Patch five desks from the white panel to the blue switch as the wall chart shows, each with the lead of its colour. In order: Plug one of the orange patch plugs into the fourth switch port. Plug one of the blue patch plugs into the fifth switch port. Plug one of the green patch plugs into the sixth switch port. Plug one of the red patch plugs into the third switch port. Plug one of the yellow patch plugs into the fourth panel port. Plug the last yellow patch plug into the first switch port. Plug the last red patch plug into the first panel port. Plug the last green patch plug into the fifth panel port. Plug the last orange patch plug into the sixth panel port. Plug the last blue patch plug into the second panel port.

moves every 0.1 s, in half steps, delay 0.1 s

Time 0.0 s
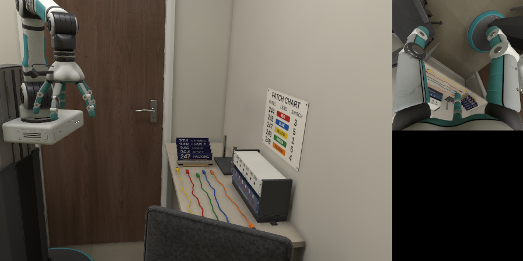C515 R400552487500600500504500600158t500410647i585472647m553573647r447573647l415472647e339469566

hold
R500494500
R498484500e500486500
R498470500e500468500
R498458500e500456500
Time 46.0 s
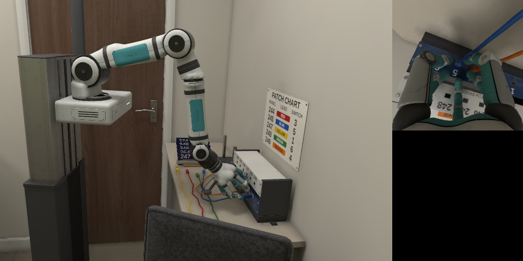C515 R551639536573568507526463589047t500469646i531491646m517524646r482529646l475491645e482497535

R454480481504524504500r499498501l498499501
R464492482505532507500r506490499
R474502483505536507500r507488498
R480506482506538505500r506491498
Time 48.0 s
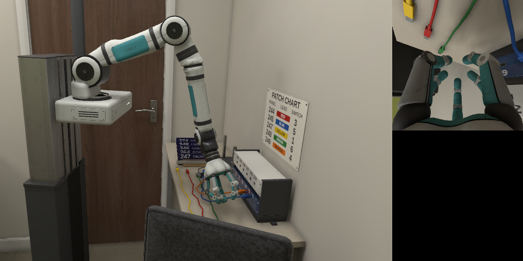C515 R533635511533582454591459493046t500469647i529490647m518525646r482525647l471490646e478487542

R493490473508536499500
R493492471508536499500
R493496469508536499500
R493500469506536497500
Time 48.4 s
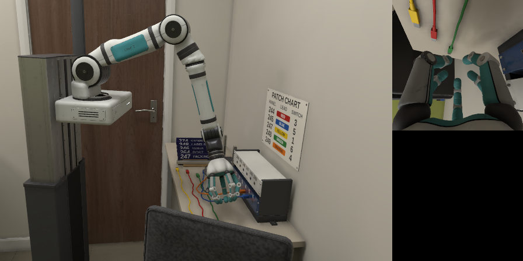C515 R531633505521584451585459466046t500469647i529490647m518525646r482525647l471490646e478486539

R493508471504532496500
R495516471504524498500
R496524478504514498500
R499526488
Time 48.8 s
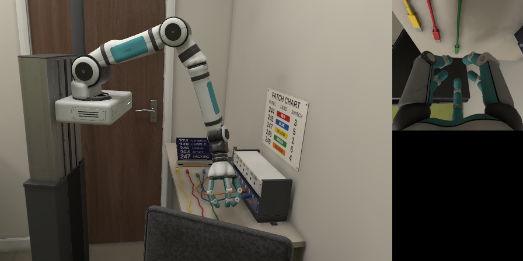C515 R530635499511586451574459446046t500469647i529490647m518525646r482525647l471490646e479489536

R499516494500502500500
hold
hold
R498498500
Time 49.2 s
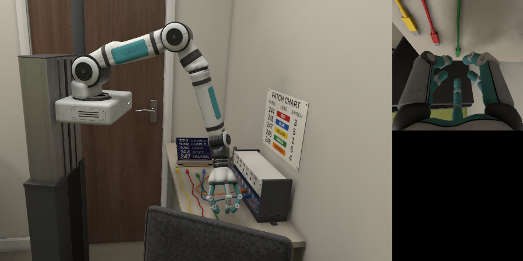C515 R530639497510587451572460444046t500469647i529490647m518525646r482525647l471490646e480492534

hold
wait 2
R499510494492500497500
R501522488484500496500
R502532484476500496500
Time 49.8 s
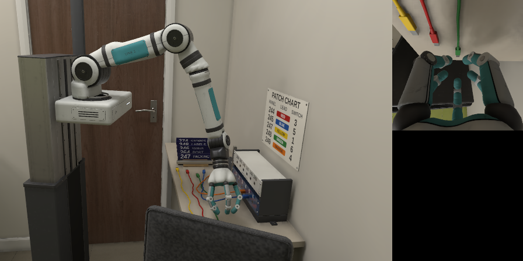C515 R530640496511585448572457445046t500469647i529490647m518525646r482525647l471490646e481493535

R502534482475500493500
R502538480475500493500
R502538480479500494500
R502534482486500497500
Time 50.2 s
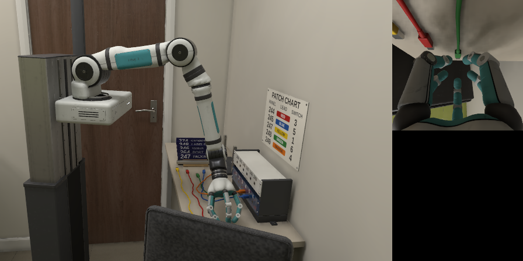C515 R531648492514574434570445454046t500469647i529490647m518525646r482525647l471490646e485505537

R502528484t500502500i498501500m499499500r501498500l501501500
R499516490t500505500i494502500m497496500r503495500l504502500
R498506496
R498502500t500505500i495502500m497496500r504495500l504501500
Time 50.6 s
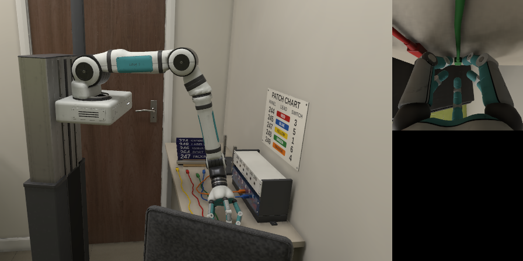C515 R532653489514571431569443456040t500472646i526491647m516523647r483523647l473491647e486513537

R498502500t500501500i498501499m499499500r502498499l501500500
Rt500505498i492503496m496494497r505493496l507502497
Rt500509496i486504493m492489494r508489493l513504494
Rt500507497i489503495m494491495r506492495l511504495
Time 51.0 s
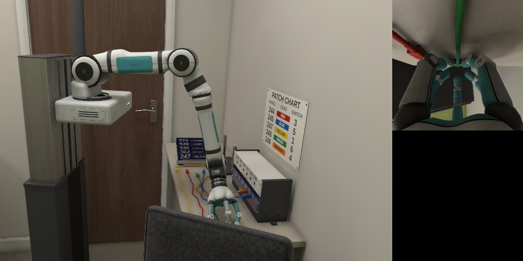C515 R532653489514571431569443456030t500476646i521494646m513519645r487517645l478493645e486514537

Rt500506497i490501496m496494497r504494497
Rt500506498i491499497m498497499l503501499
Rr502498500
R498496500m499498499l502501499
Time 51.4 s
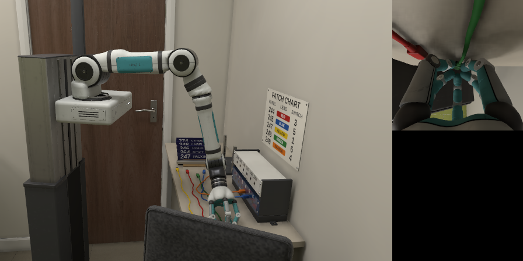C515 R532653489514571431569443456015t500479645i517500643m508511642r492510641l487496641e486514537

R498476500500498500500t500507497i490498496m498497499r502498499l503501499
R500456502500496500500t500508497r502497499l504501499
R501450508500484502500i489498496m498496499
R500460516500472504500m498496498r502497499
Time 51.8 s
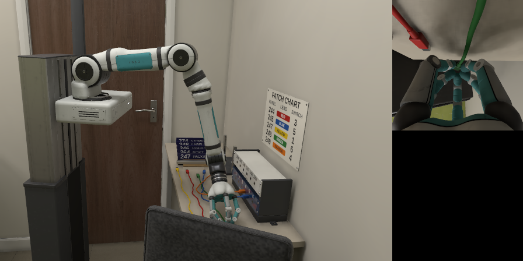C515 R532647490516571431571443458013t500481645i516501643m507510642r493509641l489496641e486509537

R500472520499466506500t500507496i489497495r502497498
R502480520499464506500l503502498
R504486522500462504500t500508496i489497495
R504490522500462504500i488497495m498496497r503497498
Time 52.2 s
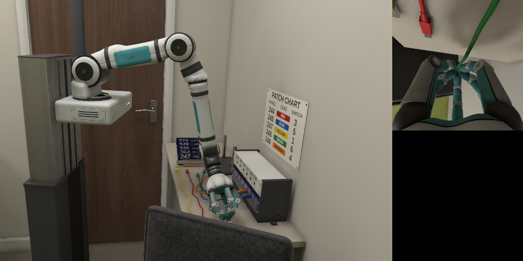C515 R533642495530572437581446478011t500481645i516502644m506510642r494508641l490495641e483501537

R504492522499464506500
R504496524499464506500i488497494r503497497l503502498
R504496524499462506500t500508496m498496497
R504494524498462504500
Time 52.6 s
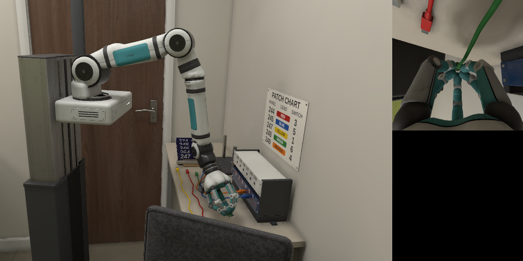C515 R535641500543573447586450501010t500482645i516502644m506509641r494508641l491495641e482497537

R504494524498464504500
R504496524498464504500
R504496522498462504500
R504496524498462504500
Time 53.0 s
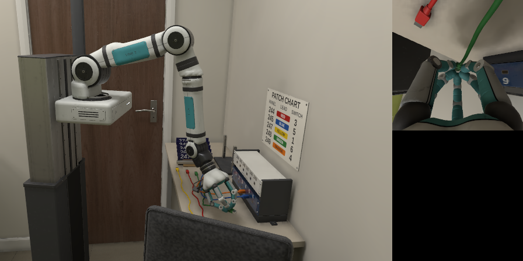C515 R536640506554573458584453526010t500482645i516502643m506509641r494508640l491495640e481495535

R504494524498464504500
R504494522498464504500
R504494522498462504500
R504494524498462504500
